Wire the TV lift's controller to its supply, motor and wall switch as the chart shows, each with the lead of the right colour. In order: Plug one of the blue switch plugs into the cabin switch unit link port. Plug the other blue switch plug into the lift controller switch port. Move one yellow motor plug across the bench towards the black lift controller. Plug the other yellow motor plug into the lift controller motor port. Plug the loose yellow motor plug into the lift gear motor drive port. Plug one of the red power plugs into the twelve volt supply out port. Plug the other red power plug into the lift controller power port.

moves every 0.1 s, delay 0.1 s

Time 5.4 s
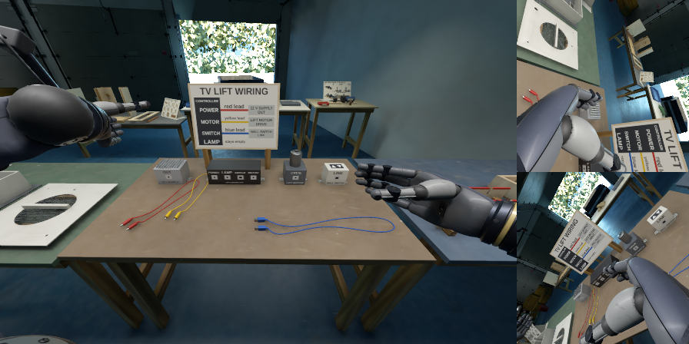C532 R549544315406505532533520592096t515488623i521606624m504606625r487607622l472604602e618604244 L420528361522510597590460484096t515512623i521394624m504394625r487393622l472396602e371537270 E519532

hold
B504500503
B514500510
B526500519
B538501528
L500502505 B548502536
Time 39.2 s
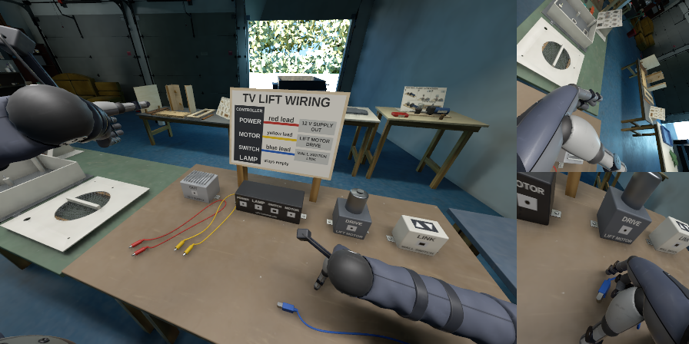C532 R550627322487598512570500571072t515488623i515606623m506543574r490541566l479539560e612588267 L420528361522510597590460484096t515512623i521394624m504394625r487393622l472396602e371537270 E519532

R500482500e501489505
R500478500e501486506
R500480500e502486505
R500486499e501487504
R500493499
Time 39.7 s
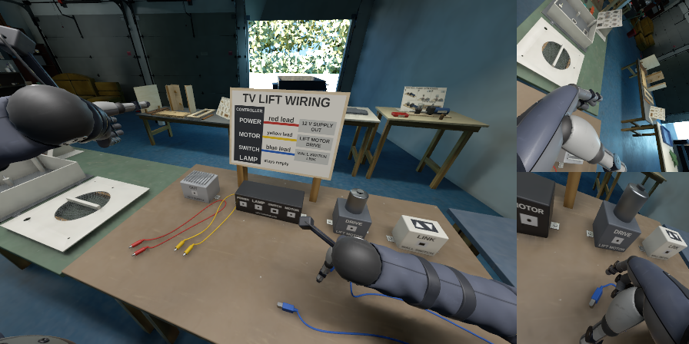C532 R550617322487598513570500571072t515488623i515606623m506543574r490541566l479539560e613583270 L420528361522510597590460484096t515512623i521394624m504394625r487393622l472396602e371537270 E519532

hold
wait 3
Ri501500500m500500505
Ri504500501m499504524
Ri507500501m499526543
Ri507500501m500550542
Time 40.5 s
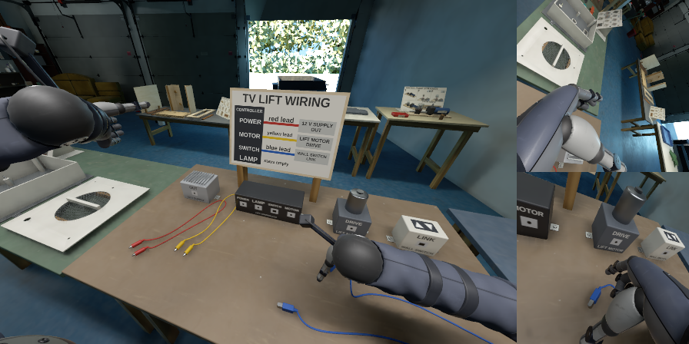C532 R550616322487598512570500571072t515488623i517606624m505543583r490541566l479539559e613581270 L420528361522510597590460483096t515512623i521394624m504394625r487393622l472396602e371537270 E519532

Rm501557523
Rm501534506
Rm501516500
hold
Rt500505501i500495500m500494500
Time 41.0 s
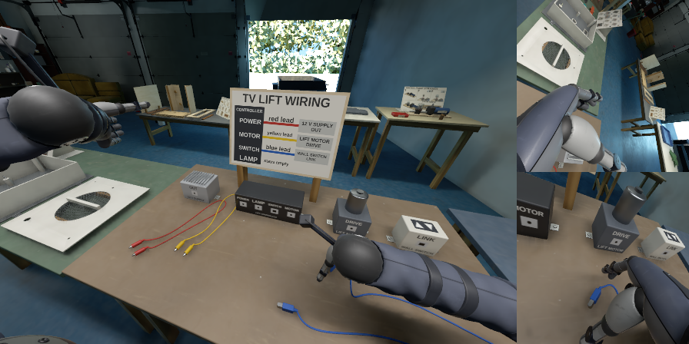C532 R549616322487598512570500571096t515488623i524604625m506603625r490541566l479539560e613581270 L420528361522510597590460484096t515512623i521394624m504394625r487393622l472396602e371537270 E519532

R501499501500498500500t500512502i500488501m500488500
R502498502500495500500t500514501i500490500m500488500
R503497502500490500500t500512500i500494499m500488500
R504497502500486500500t500510500i500493499m500488500
R505496503500484500500t500512500i500490500m500488500
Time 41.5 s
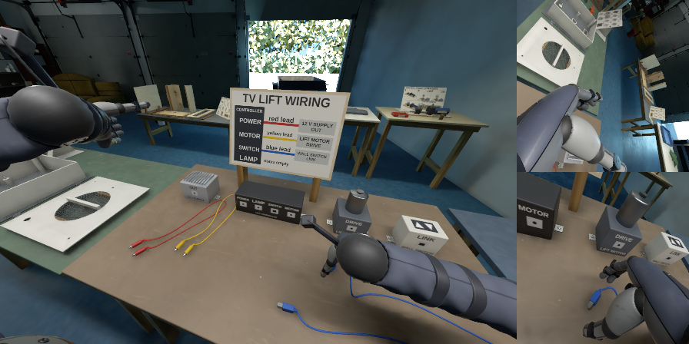C532 R550616322487598511564500577073t515503625i523592626m506591625r490541566l479539559e615580268 L420528361522510597590460484096t515512623i521394624m504394625r487393622l472396602e371537270 E519532

R506496504501483500500t500512500i500490500m500488500
R505496504501483500500t500510500i500489500m500488500
R505496503500482500500t500509500i500489500m500488500
R505496504500482500500t500509500i500488500m500495500e513491484
R505497504500483500500t500508500i500494500m500496500e512491485
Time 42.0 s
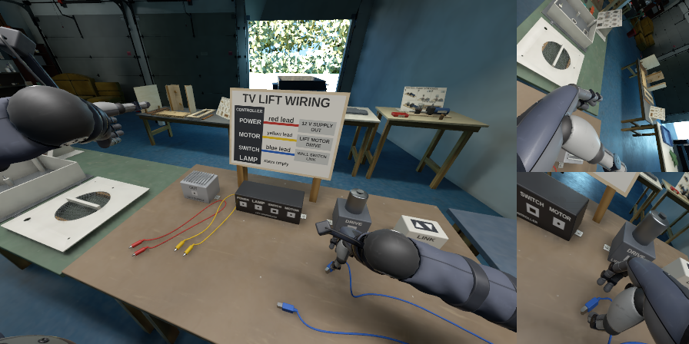C532 R553614324484599506535500593039t515519625i524575626m506571626r490541566l479539559e623577259 L420528361522510597590460483096t515512623i521394624m504394625r487393622l472396602e371537270 E519532

R505498503500483500500t500504500i500495500
R505498503500482500500t500503499i500496499m500497499
R505499504500482500500t501510497i500493498m500494498r500500498l500500498
R505499504500482500500t500501500i501500500m501500500r500499500l501500500
R505499504500483500500t500498501i500502501m500502501l500500501
